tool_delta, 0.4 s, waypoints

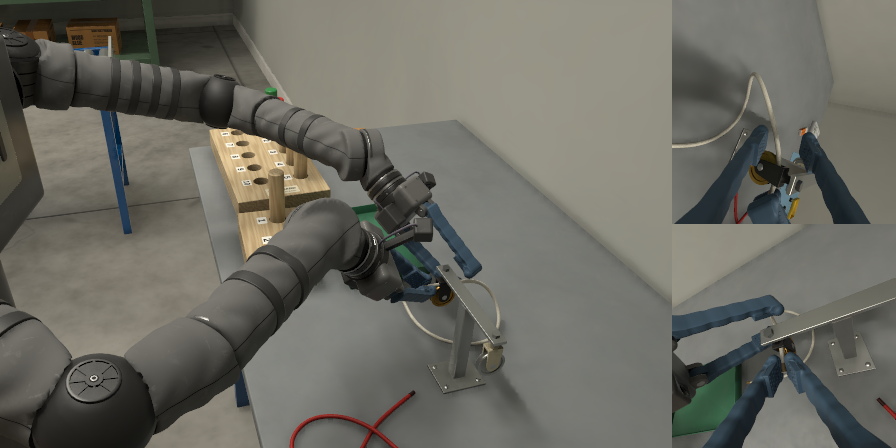R 143 584 744, 61 66 44, 27 34 -90, 4. L 206 583 777, 63 54 -56, 34 -84 -42, 40. Camera 1556, 1 54 84, 100 -2 0

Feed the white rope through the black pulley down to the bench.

R475502481500499500497 L505503469
